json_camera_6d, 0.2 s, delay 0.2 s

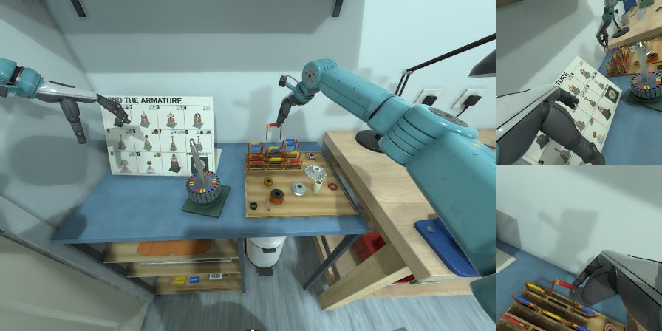R 119 -164 640, -33 77 54, 5 -56 83, 0, tips 15 39 124, 17 54 125, 6 44 67. L -402 -103 465, 15 75 65, -57 60 -56, 96, tips 15 12 123, 21 -106 124, 4 -106 125. Base. Head -12 42. Camera 1302, 0 -74 -67
{"right": {"position": [0.119, -0.164, 0.640], "rotation": [-0.941, -0.306, -0.146, 0.054, -0.559, 0.828], "gripper": 0.000, "thumb": [0.015, 0.039, 0.124], "index": [0.017, 0.054, 0.125], "middle": [0.006, 0.044, 0.067]}, "left": {"position": [-0.402, -0.103, 0.465], "rotation": [0.807, 0.285, -0.517, -0.571, 0.599, -0.562], "gripper": 0.096, "thumb": [0.015, 0.012, 0.123], "index": [0.021, -0.106, 0.124], "middle": [0.004, -0.106, 0.125]}, "base": [0.000, 0.000, 0.000], "head": [-0.209, 0.734]}

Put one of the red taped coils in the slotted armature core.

{"right": {"position": [0.118, -0.171, 0.634], "rotation": [-0.941, -0.305, -0.146, 0.052, -0.558, 0.828], "gripper": 0.000, "thumb": [0.016, 0.048, 0.120], "index": [0.018, 0.044, 0.122], "middle": [0.006, 0.045, 0.063]}, "left": {"position": [-0.402, -0.103, 0.465], "rotation": [0.807, 0.284, -0.517, -0.571, 0.598, -0.562], "gripper": 0.096, "thumb": [0.015, 0.012, 0.123], "index": [0.021, -0.106, 0.124], "middle": [0.004, -0.106, 0.125]}, "base": [0.000, 0.000, 0.000], "head": [-0.209, 0.734]}
